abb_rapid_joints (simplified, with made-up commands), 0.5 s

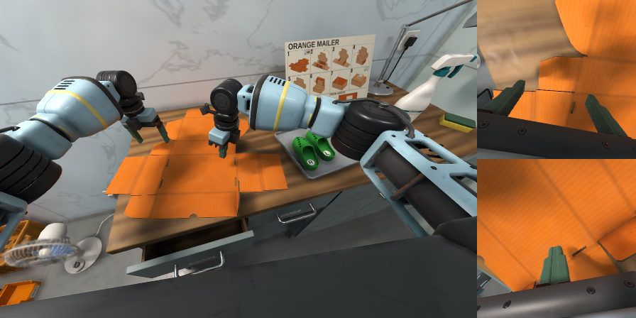R joints 108 12 -87 74 89 -84 4, 551 -8 69, -3 14 -99, 84 -54 -10, 0. L joints 106 21 -76 41 82 -92 7, 667 251 64, -4 -8 -100, -21 -97 9, 100. Torso joints 429. Base. Head -8 50. Camera 178 -11 482, 64 -9 -77, -14 -99 0
T_ROB_R: MoveAbsJ [108.1,12.2,-86.9,74.2,89.3,-84.1,4.5], v10, fine, tool0;
T_ROB_R: g_MoveTo 0.0;
T_ROB_L: MoveAbsJ [105.8,20.7,-75.8,41.3,81.5,-92.2,7.4], v10, fine, tool0;
T_ROB_L: g_MoveTo 99.7;
Set_torso [429.4];
Set_base [0.0,0.0,0.0];
Set_head [-7.9,50.0];

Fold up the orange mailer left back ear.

T_ROB_R: MoveAbsJ [107.3,10.5,-91.5,75.7,86.4,-84.1,-10.5], v80, fine, tool0;
T_ROB_L: MoveAbsJ [103.5,18.5,-76.1,38.3,80.3,-89.5,6.9], v60, fine, tool0;
Set_torso [430.4];
Set_base [0.0,-0.2,0.0];
